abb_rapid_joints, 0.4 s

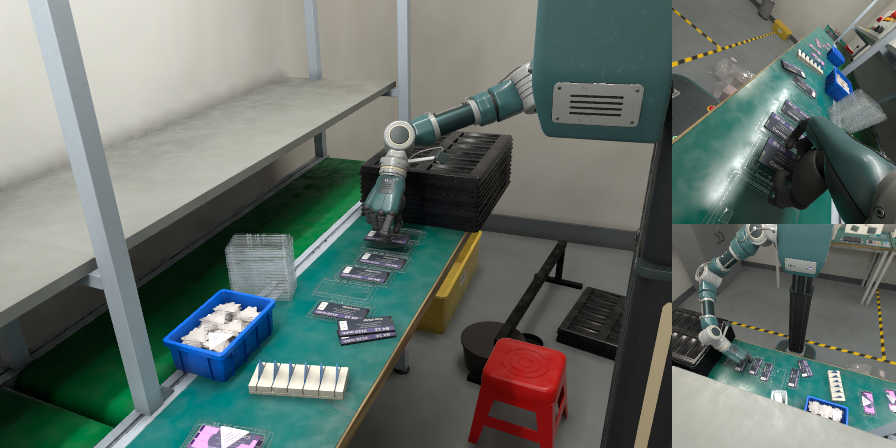R joints 26 53 -52 93 91 -59 -74, 416 -178 23, 0 0 -100, -2 100 0, 24, tips 17 20 107, 17 72 108, 6 46 63, -10 42 56, -22 42 51. Torso joints 754. Base. Camera 9 900 598, 41 -81 -42, -90 -42 -6
MoveAbsJ [25.7,53.3,-51.6,93.4,91.4,-59.2,-73.7], vmax, fine, tool0;
g_MoveTo 23.5;
Set_thumb [16.5,20.3,106.8];
Set_index [16.8,72.1,108.3];
Set_middle [6.1,45.6,62.9];
Set_ring [-10.4,42.3,56.3];
Set_little [-21.9,41.7,51.0];
Set_torso [753.8];
Set_base [0.0,0.0,0.0];

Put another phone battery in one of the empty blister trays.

MoveAbsJ [24.4,52.1,-51.5,91.0,91.9,-57.8,-76.1], vmax, fine, tool0;
g_MoveTo 8.5;
Set_thumb [16.6,27.2,104.6];
Set_index [18.0,64.3,105.8];
Set_middle [6.1,45.2,63.2];
Set_ring [-10.6,42.5,56.1];
Set_little [-21.4,41.2,51.4];
Set_base [0.1,0.0,0.0];
